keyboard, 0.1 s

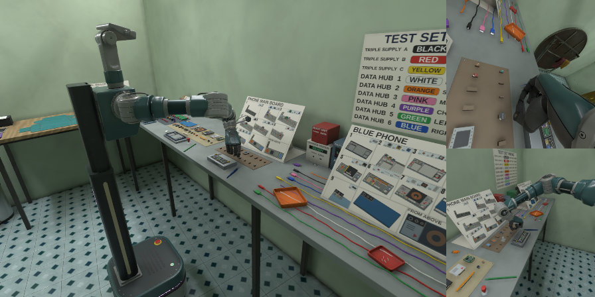R 45 533 1144, 4 100 -4, 12 -5 -99, 2, tips 18 34 106, 18 58 108, 6 43 70, -10 40 62, -21 40 56. Base. Camera 565, -2 39 92, 100 5 0

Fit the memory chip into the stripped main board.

> a11 w1 e6 j1 x2
